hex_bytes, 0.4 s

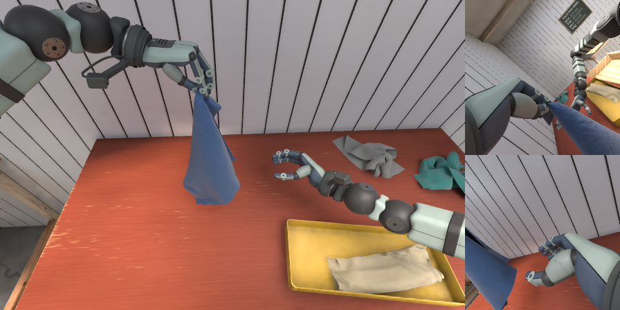R 116 464 350, -98 17 5, 5 1 100, 45, tips 13 11 104, 17 68 105, 4 69 105, -11 69 102. L -52 242 354, 52 85 -8, -85 53 1, 0, tips 10 -36 104, 18 -39 104, 3 -41 105, -10 -38 102. Base. Head -3 50. Camera 1531, 0 77 64, 100 0 0

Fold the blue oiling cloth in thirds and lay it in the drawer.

8408298498008008007008008008008008008008008008008008008007608037EB81F7236B7FFF800800800800800800800800800800800800800800800800800
